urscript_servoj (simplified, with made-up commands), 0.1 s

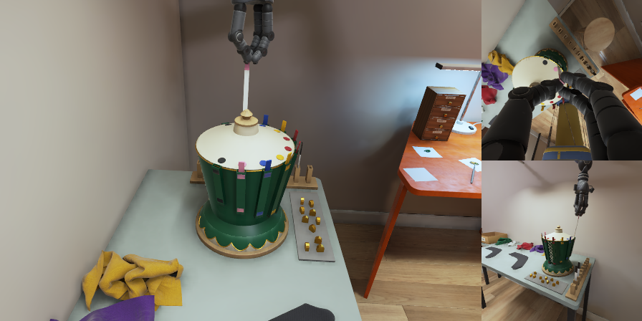R joints 130 15 -128 84 -66 44 -104, 851 -64 429, -4 6 -100, -19 -98 -5, 0, tips 0 -8 175, 15 6 178, -15 4 176. Torso joints 718. Base. Camera 371 604 619, 51 -69 -52, -79 -61 3
servoj([2.2693, 0.2602, -2.2345, 1.4638, -1.1553, 0.7736, -1.8137])
rq_move(255)
set_thumb([0.000, -0.008, 0.175])
set_index([0.015, 0.006, 0.178])
set_middle([-0.015, 0.004, 0.176])
set_torso([0.718])
set_base([0.000, 0.000, 0.0000])

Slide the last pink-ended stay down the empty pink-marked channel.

servoj([2.2584, 0.2650, -2.2365, 1.4696, -1.1462, 0.7623, -1.8177])
set_thumb([0.000, -0.002, 0.172])
set_index([0.015, 0.000, 0.175])
set_middle([-0.015, 0.001, 0.175])
set_base([0.000, 0.000, 0.0001])
